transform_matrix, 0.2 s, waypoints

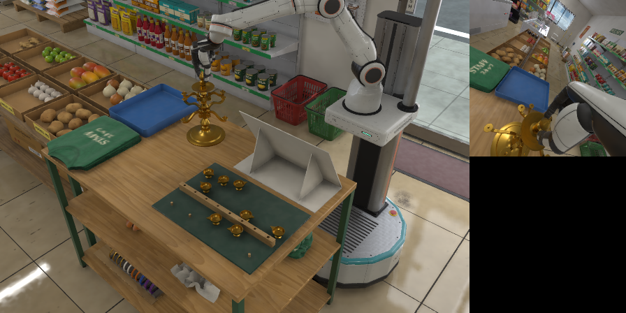R 521 -530 1135, 1 0 -100, -23 -97 0, 18, tips 21 38 177, 22 93 179, 9 63 99, -14 58 88, -31 57 79. Base. Camera 1700 793 2041, -57 -55 -61, -69 73 -1
matrix: 0.973 -0.229 0.010 0.521 -0.229 -0.973 -0.002 -0.530 0.010 0.000 -1.000 1.135; gripper: 0.018; thumb: 0.021 0.038 0.177; index: 0.022 0.093 0.179; middle: 0.009 0.063 0.099; ring: -0.014 0.058 0.088; little: -0.031 0.057 0.079
base: 0.000 0.000 0.000

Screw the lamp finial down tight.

matrix: 0.971 -0.237 0.001 0.521 -0.237 -0.971 0.005 -0.530 0.000 -0.005 -1.000 1.135; gripper: 0.016; thumb: 0.006 0.042 0.177; index: 0.036 0.090 0.179; middle: 0.009 0.063 0.097; ring: -0.014 0.059 0.088; little: -0.030 0.058 0.079
